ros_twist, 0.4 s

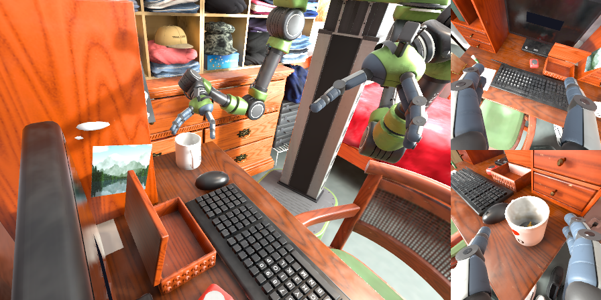R 604 -242 100, 77 41 -49, 46 -89 0, 123, tips 0 -70 147, 12 70 148, -12 70 148. L 697 231 353, 78 -5 -62, -6 -100 0, 126, tips 0 75 145, 12 -74 147, -12 -74 147. Camera 1116 263 510, -68 -48 -56, -62 79 7

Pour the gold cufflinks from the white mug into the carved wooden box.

right_twist: {linear: {x: 0.068, y: 0.034, z: -0.066}, angular: {x: 0.00, y: 0.00, z: 0.00}}
right_gripper: {position: 0.110}
right_thumb: {thumb_x: 0.000, thumb_y: -0.001, thumb_z: -0.008}
right_index: {index_x: 0.000, index_y: -0.004, index_z: -0.006}
right_middle: {middle_x: 0.000, middle_y: -0.004, middle_z: -0.006}
left_twist: {linear: {x: 0.000, y: 0.000, z: 0.000}, angular: {x: 0.00, y: 0.00, z: 0.00}}
left_gripper: {position: 0.126}
left_thumb: {thumb_x: 0.000, thumb_y: 0.000, thumb_z: 0.000}
left_index: {index_x: 0.000, index_y: 0.000, index_z: 0.000}
left_middle: {middle_x: 0.000, middle_y: 0.000, middle_z: 0.000}
